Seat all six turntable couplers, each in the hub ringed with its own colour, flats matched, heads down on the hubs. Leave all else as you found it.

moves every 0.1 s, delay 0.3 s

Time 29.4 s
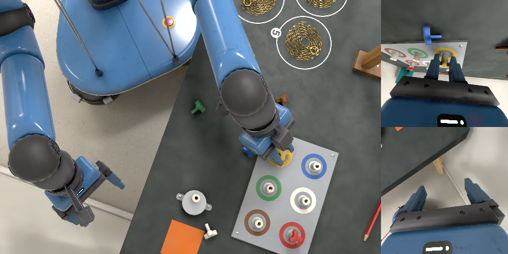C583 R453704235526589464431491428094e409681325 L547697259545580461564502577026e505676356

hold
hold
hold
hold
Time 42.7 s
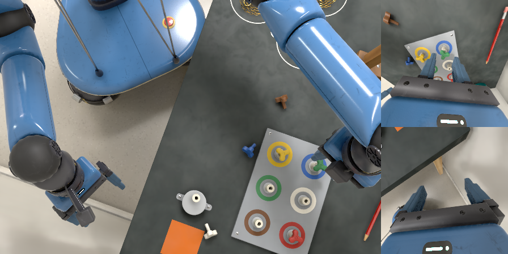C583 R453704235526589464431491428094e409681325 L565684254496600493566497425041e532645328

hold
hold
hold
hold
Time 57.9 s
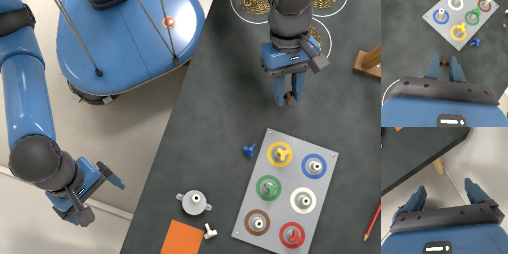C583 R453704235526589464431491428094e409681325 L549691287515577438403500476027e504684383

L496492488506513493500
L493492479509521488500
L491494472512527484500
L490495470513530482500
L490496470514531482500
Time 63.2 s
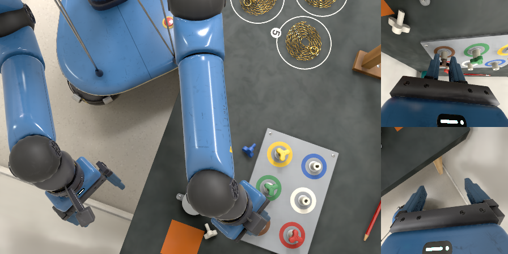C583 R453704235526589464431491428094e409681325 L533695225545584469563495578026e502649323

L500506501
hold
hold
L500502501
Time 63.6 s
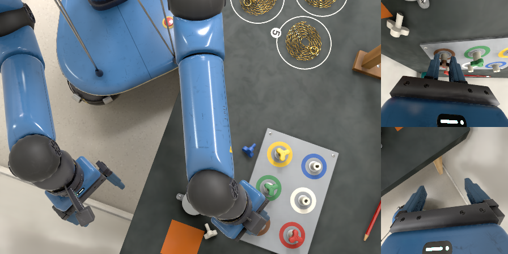C583 R453704235526589464431491428094e409681325 L533697225545584469563495578026e502649323

L500500501
L500499501
L500499501501500500515
hold
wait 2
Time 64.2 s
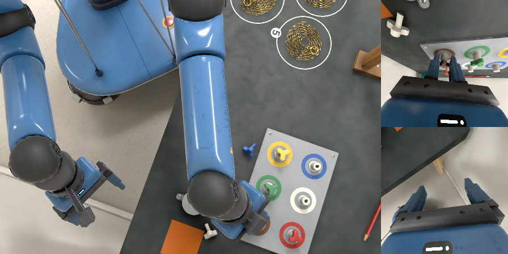C583 R453704235526589464431491428094e409681325 L533697225544584470563495578026e502649323

hold
hold
hold
L499495500
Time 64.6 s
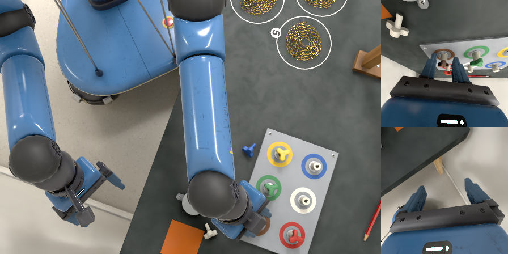C583 R453704235526589464431491428094e409681325 L534697225545584470563494578041e502649323

L499490500
L498482502
L496476503
L496478503
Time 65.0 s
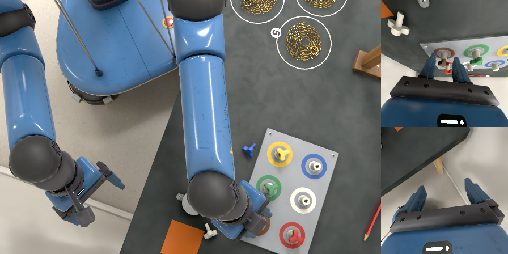C583 R453704235526589464431491428094e409681325 L533695225545584470563494577041e502648323

L497485502
L499493501
L500497500
hold
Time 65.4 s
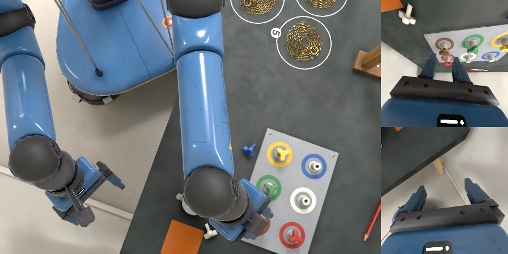C583 R453704235526589464431491428094e409681325 L532687226545584470563494577041e501649323

hold
L493492499500504501493
L482486496500511502486
L463490491499522503500
L450499489499530504487
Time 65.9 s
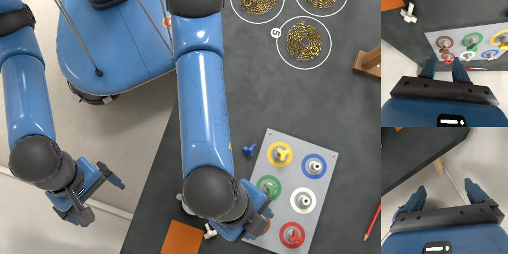C583 R453704235526589464431491428094e409681325 L532685226545584470563494577041e501649323

L455507491500526504500
L469512494500518503500
L484512496500510502500
L493509498500505501500
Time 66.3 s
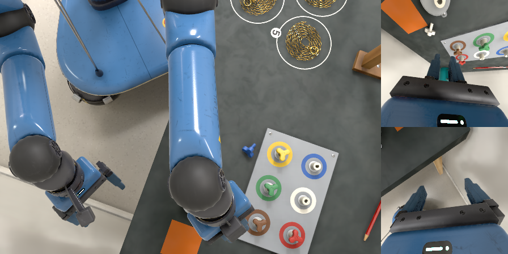C583 R453704235526589464431491428094e409681325 L517682223530586458583498555024e498652325

L498505500
hold
L500499500
hold
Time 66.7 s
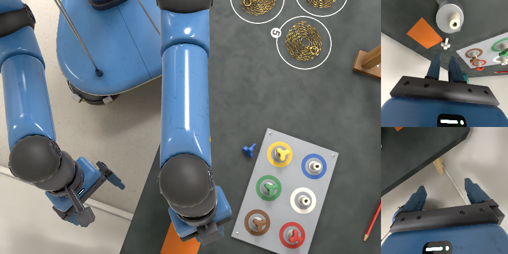C583 R453704235526589464431491428094e409681325 L508687221519587454592500539024e497653326

hold
hold
L501505499
L501511498
L501518498
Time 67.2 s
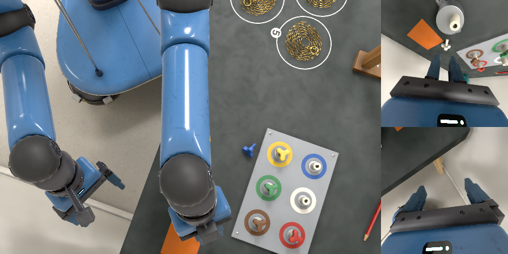C583 R453704235526589464431491428094e409681325 L508687221519587454592500539024e497653326

L501521497
L501518498
L501511499
L500506500
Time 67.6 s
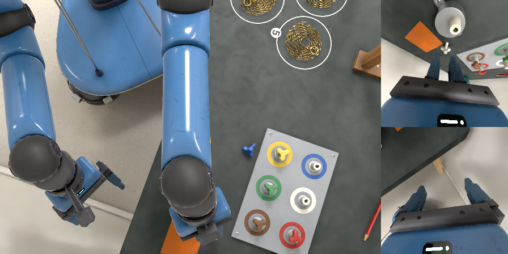C583 R453704235526589464431491428094e409681325 L509692220519587454592500539024e497653326

hold
hold
L500500501500500500485
hold
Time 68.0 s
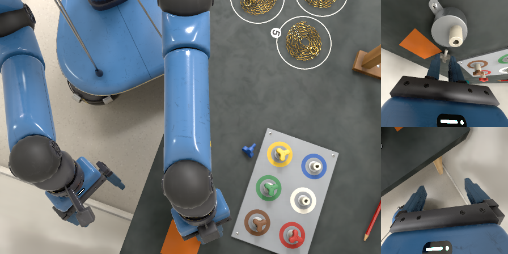C583 R453704235526589464431491428094e409681325 L509698219519587454592500539024e497653326

hold
hold
L500498500
L500494500
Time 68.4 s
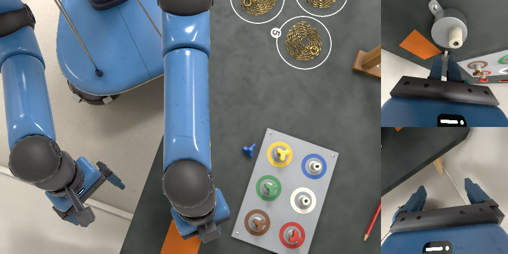C583 R453704235526589464431491428094e409681325 L509698220519587454592500539010e497653326

L500490500
L500485500
L500482500
L500483500
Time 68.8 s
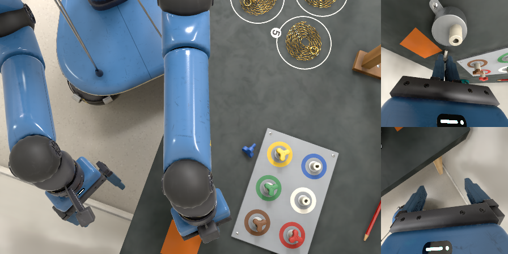C583 R453704235526589464431491428094e409681325 L509696219519587454592500539010e497653326

L500489500
L500494500
hold
hold
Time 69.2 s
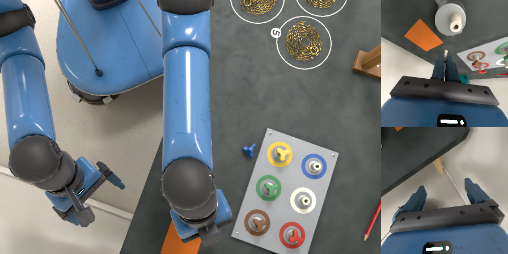C583 R453704235526589464431491428094e409681325 L509689220519587454592500539010e497652325

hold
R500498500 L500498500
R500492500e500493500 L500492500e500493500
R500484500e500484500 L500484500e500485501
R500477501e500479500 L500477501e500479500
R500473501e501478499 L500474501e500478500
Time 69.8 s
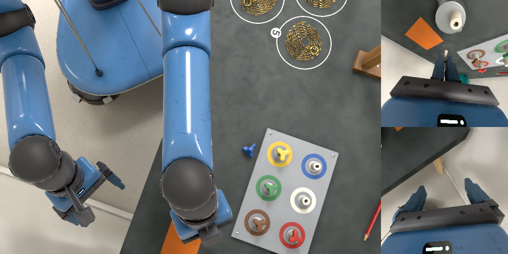C583 R453704235526589464431491428094e409681325 L509688219519587454592500539010e497652325

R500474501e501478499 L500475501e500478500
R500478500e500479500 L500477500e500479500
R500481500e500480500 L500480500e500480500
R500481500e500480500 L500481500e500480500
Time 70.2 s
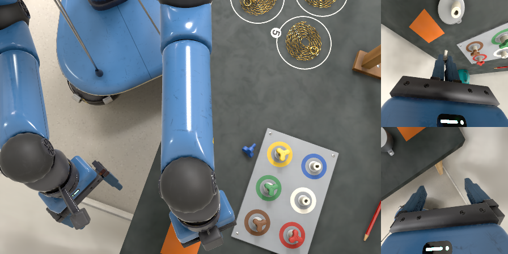C583 R453694235526589464431491428094e409673324 L509679220519587454592500539010e497644325

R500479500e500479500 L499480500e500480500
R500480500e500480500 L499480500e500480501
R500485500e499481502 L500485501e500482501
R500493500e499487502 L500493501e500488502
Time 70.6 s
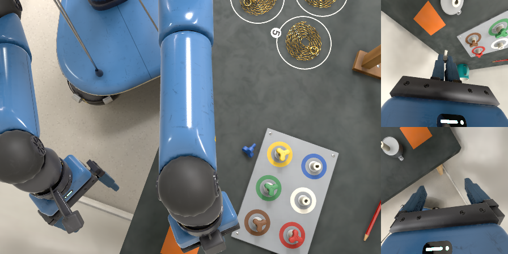C583 R453685235526589464431491428094e409664324 L509670219519587454592500539010e497635325

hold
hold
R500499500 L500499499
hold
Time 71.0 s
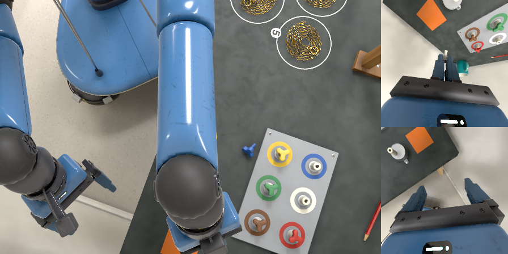C583 R453679235526589464431491428094e409656325 L509664220519587454592500539010e497627325

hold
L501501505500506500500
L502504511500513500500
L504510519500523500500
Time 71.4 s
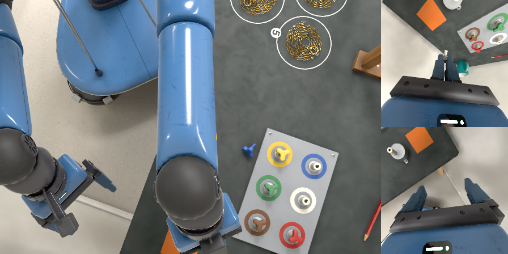C583 R453679235526589464431491428094e409656325 L509664219519587454592500539010e497627325

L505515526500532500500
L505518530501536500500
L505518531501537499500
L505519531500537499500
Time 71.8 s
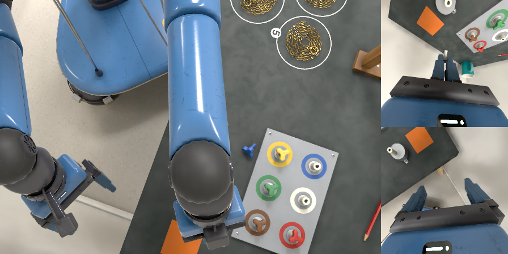C583 R453679235526589464431491428094e409656325 L510666224510587451598500520010e500633330

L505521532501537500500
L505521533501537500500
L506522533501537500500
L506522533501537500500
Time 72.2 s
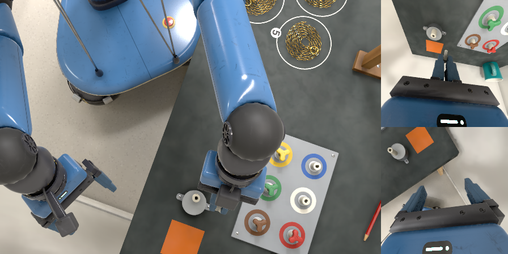C583 R453679235526589464431491428094e409656325 L512674237484587454594499465010e507641341

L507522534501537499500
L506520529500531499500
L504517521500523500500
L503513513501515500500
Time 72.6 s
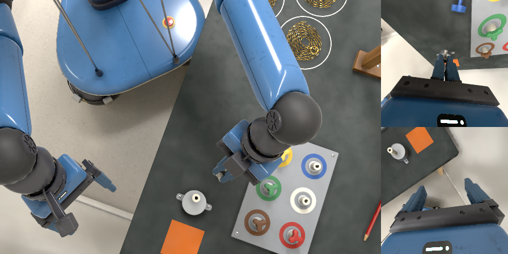C583 R453679235526589464431491428094e409656325 L514684252462588470561500421010e513643345

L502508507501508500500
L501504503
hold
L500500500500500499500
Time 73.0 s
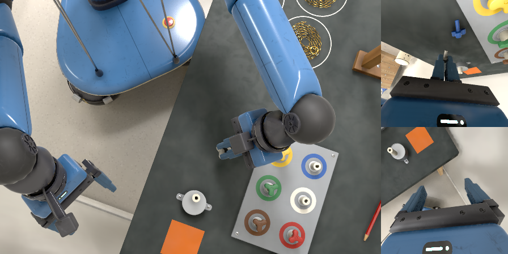C583 R453679235526589464431491428094e409656325 L516692262454588486528500404010e515642345

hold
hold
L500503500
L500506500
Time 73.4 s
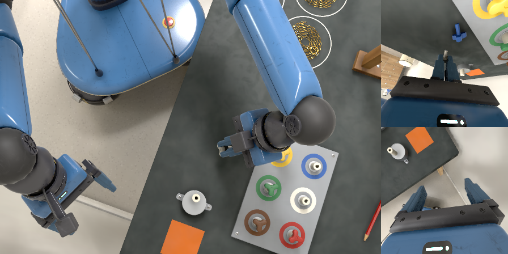C583 R453679235526589464431491428094e409656325 L516693262454588488526500403010e516642345

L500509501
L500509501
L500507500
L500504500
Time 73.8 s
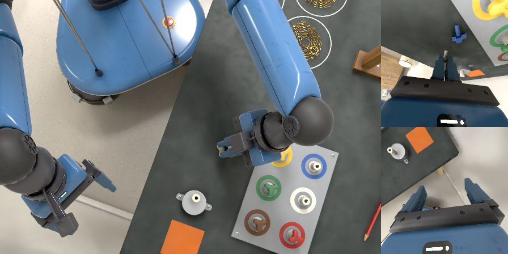C583 R453679235526589464431491428094e409656325 L516694262454588488526500403010e515642345

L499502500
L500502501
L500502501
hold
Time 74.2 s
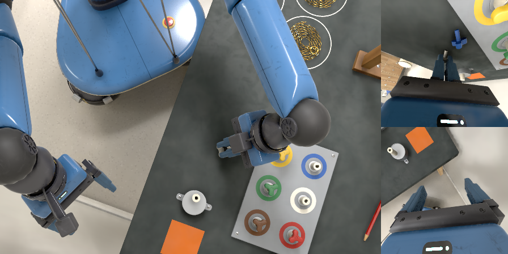C583 R453679235526589464431491428094e409656325 L516697262454588488526500403010e516642344

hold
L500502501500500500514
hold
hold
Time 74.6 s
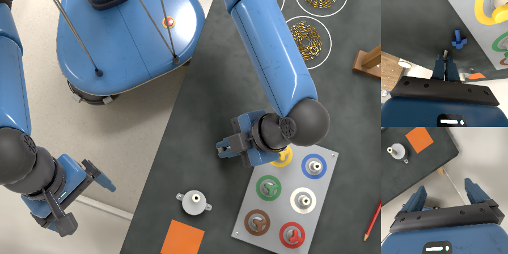C583 R453679235526589464431491428094e409656325 L516697262454588487526500403010e515642345

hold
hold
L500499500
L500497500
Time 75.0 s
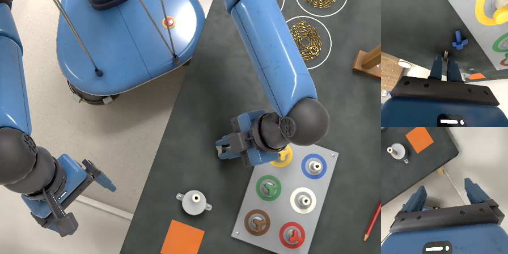C583 R453679235526589464431491428094e409656325 L516698263454588487526500403024e515642345

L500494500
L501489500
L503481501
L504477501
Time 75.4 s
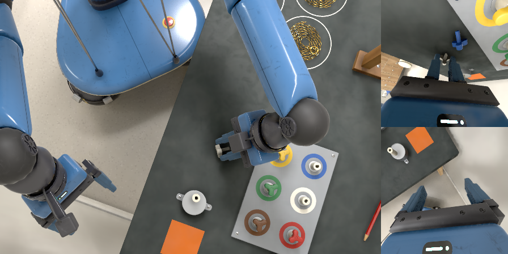C583 R453679235526589464431491428094e409656325 L516698262454588487526500403024e515642345

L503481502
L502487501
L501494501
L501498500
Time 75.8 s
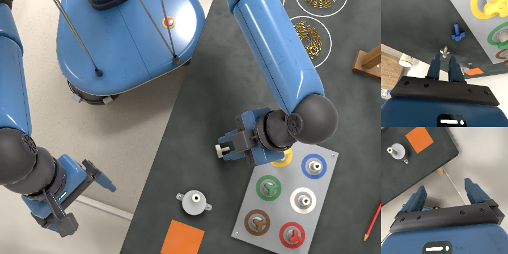C583 R453679235526589464431491428094e409656325 L517690263455588487526500403024e516642345

hold
hold
hold
R492495504499501500500 L499496500502500494505
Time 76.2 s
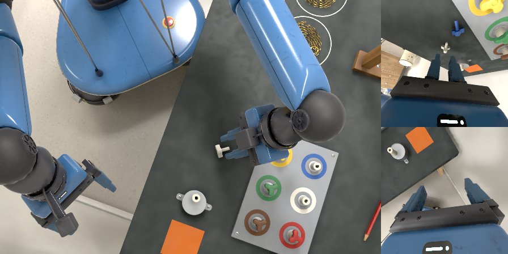C583 R453679235526589464431491428094e409656325 L518687263454588487526500403024e516642345

R483490508497503501500 L498493499503500487510
R472484513496505502500 L497494499506500478500
R465479518495506502500 L497495500508500471512
R463477521495507502500 L496495500509500467500
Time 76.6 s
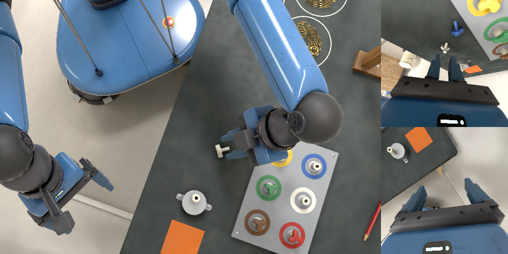C583 R451678236525589462430490429094e409656326 L518686263460591489526500403024e516642344

R465477522495507502500 L497495499509500466503
R472481519496506502500 L498495499508500466500
R481487514498504502500 L497496499508500467500
R490494508 L497496499509500467500
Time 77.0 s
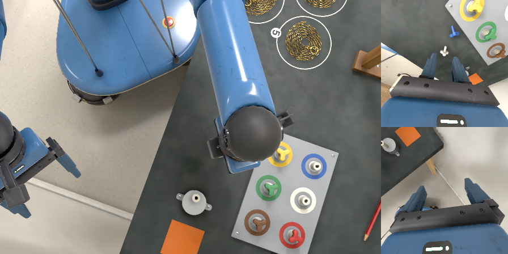C583 R436668244519586454424483437094e404659335 L517684263502600501526500403041e506641341

L497495498509500467500
R500500500 L496496498507500473500
L497497499505500481500
L499499500502500490500
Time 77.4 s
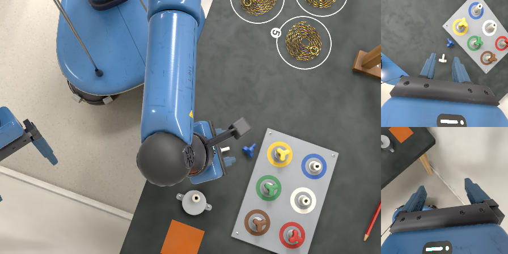C583 R429664249515585450422479441094e402660341 L516682262549586513526500404041e494637335

hold
hold
hold
R499500500
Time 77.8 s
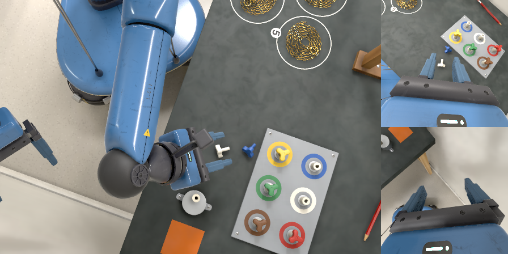C583 R429664249515585450422479441094e402660341 L515681262568570518526500404041e487631329

R499505500e500505501 L500505500e500505500
R500512500e500513501 L500512500e500513500
R500517500e500519500 L500517501e500518500
R500516500e500518500 L500516500e500518500
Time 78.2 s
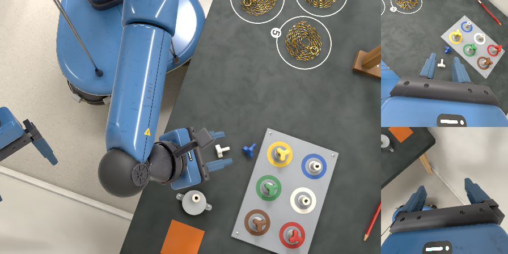C583 R429664249515585450422479441094e402660341 L515682262568571518526499403041e487631330

R500510500e500512500 L500510500e500511500
hold
hold
hold
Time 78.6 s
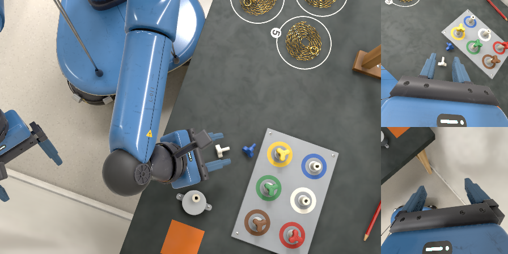C583 R429671249515585450422479441094e402666341 L515689262568571518526500404041e487638330

hold
hold
L501505500
L502511501
L504517502
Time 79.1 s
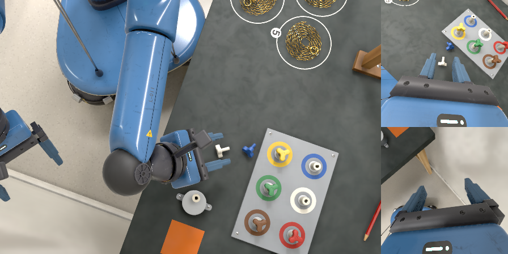C583 R429671249515585450422479441094e402667341 L515689262568571518526500404041e487639330

L505521502501500500500
L503518501
L501511501
L500505500
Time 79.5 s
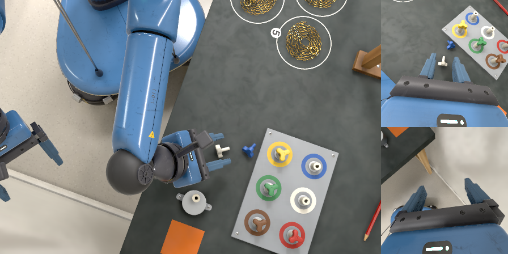C583 R429671249515585450422479441094e402667341 L516693262568571518526500404041e487639330

L500502500
hold
L500500501500500500483
L500500500
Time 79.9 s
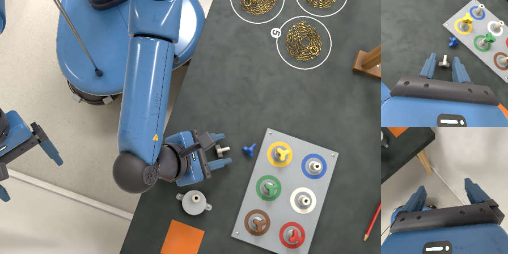C583 R429671249515585450422479441094e402667341 L517699263568570519526501404041e487637328

hold
hold
hold
hold
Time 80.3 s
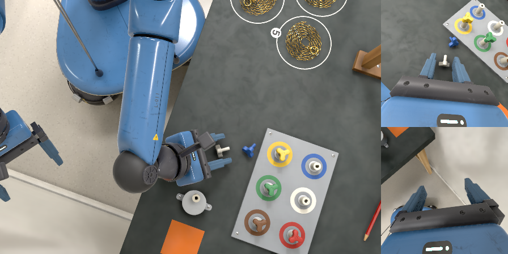C583 R429671249515585450422479441094e402667341 L517699263568571519526500404041e487637328

L500499500
L500495500
L500490501
L500485501
L500482500
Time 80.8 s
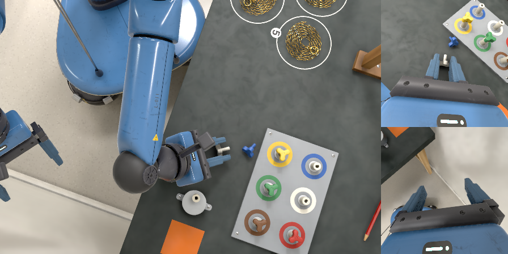C583 R429671249515585450422479441094e402667341 L517699263568571519526500404026e487637328

L500484500
L501489500
L501494500500500500500
L500498500
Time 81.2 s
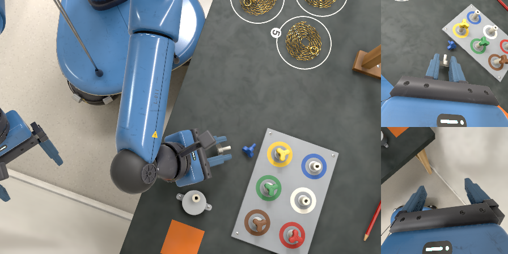C583 R429671249515585450422479441094e402667341 L516693263568571519526500403026e487639330

hold
hold
L505495497495497503500
L510492494490492507500
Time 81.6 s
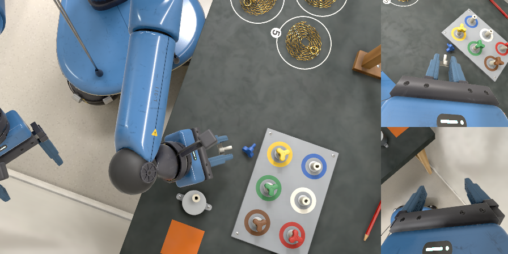C583 R429671249515585450422479441094e402667341 L517690262568571519526500403026e488639330

L517493491484487513500
L523496487478483517500
L526498484475480519500
L525498483475480519500
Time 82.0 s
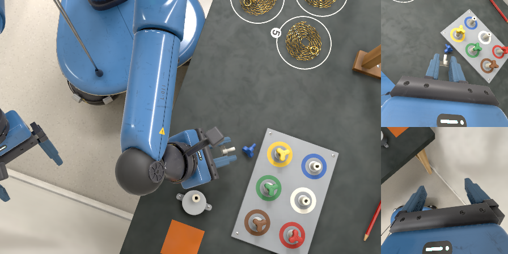C583 R428671249515585450422479441094e402667341 L519688261563575517532495405026e490640331

L525499483476481519500
L525500482476481519500
L526499482475480518500
L526500482475480518500
